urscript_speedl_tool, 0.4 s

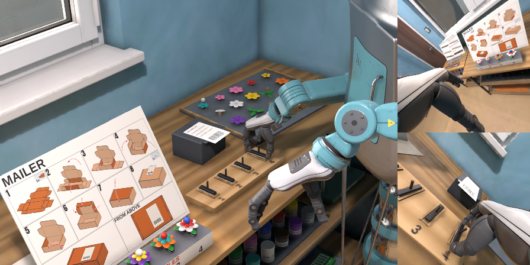R 132 932 1548, 0 100 0, -77 0 64, 32, tips 15 12 124, 15 75 125, 7 44 65. L 131 677 894, 0 100 -1, 100 0 1, 96, tips 15 12 123, 21 -106 124, 4 -106 125. Base. Camera 971, -2 49 87, 100 4 0

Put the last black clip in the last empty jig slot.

speedl(in_tool([0.002, 0.002, 0.003, 0.00, 0.00, 0.00]), a=5) # right
rq_move(208) # right
set_thumb([0.000, 0.000, 0.000]) # right
set_index([0.000, 0.000, 0.000]) # right
set_middle([0.000, 0.000, 0.000]) # right
speedl(in_tool([0.000, 0.000, 0.000, 0.00, 0.00, 0.00]), a=5) # left
rq_move(0) # left
set_thumb([0.000, 0.000, 0.000]) # left
set_index([0.000, 0.000, 0.000]) # left
set_middle([0.000, 0.000, 0.000]) # left
set_base([0.000, 0.000, 0.000])
